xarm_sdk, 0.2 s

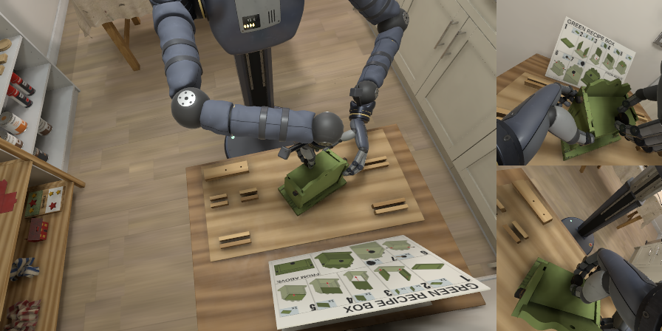R 502 30 950, 32 11 -94, -92 -19 -33, 20, tips 15 29 124, 21 64 126, 4 64 126, -13 58 122, -27 60 109. L 511 123 917, 27 -82 -50, -95 -31 -1, 79, tips 15 -1 125, 21 -95 126, 4 -95 125, -12 -90 122, -28 -92 108. Camera 816 -138 1685, -43 -1 -90, 24 96 -12
right.set_servo_cartesian([502.1, 30.1, 950.4, -160.6, 2.2, -77.6])
right.set_gripper_position(179)
right.move_thumb(15.0, 28.9, 124.4)
right.move_index(21.1, 63.6, 125.7)
right.move_middle(3.8, 64.4, 125.6)
right.move_ring(-12.9, 58.3, 121.6)
right.move_little(-27.4, 60.1, 109.4)
left.set_servo_cartesian([511.0, 123.0, 916.8, -178.4, -59.9, -73.6])
left.set_gripper_position(702)
left.move_thumb(15.0, -0.8, 124.8)
left.move_index(20.9, -95.2, 125.6)
left.move_middle(3.9, -95.1, 125.3)
left.move_ring(-12.0, -90.0, 121.7)
left.move_little(-27.6, -91.6, 108.2)

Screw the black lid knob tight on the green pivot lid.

right.set_servo_cartesian([500.4, 30.2, 950.0, -163.4, 10.3, -102.4])
right.set_gripper_position(46)
right.move_thumb(15.9, 35.2, 123.0)
right.move_index(20.4, 58.9, 124.3)
right.move_middle(3.9, 64.0, 125.4)
right.move_ring(-12.9, 57.8, 121.5)
right.move_little(-27.3, 59.6, 109.4)
left.set_servo_cartesian([510.9, 122.2, 917.1, -178.2, -59.9, -73.7])
left.set_gripper_position(570)
left.move_thumb(15.5, -15.7, 125.6)
left.move_index(20.4, -86.4, 126.6)
left.move_middle(4.5, -88.3, 125.2)
left.move_ring(-12.1, -90.6, 121.7)
left.move_little(-27.5, -91.6, 108.2)
